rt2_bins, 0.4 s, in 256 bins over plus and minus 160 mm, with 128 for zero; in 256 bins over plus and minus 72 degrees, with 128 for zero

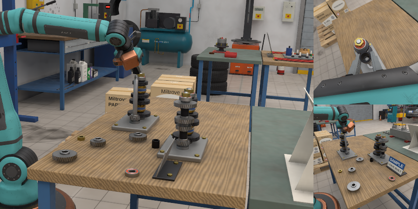R 509 217 261, 18 68 -71, 97 -26 0, 29. Base. Camera 983 -1557 536, -20 95 -23, 97 22 5

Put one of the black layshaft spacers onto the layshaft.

0 128 129 111 128 128 128 215 128 128 128
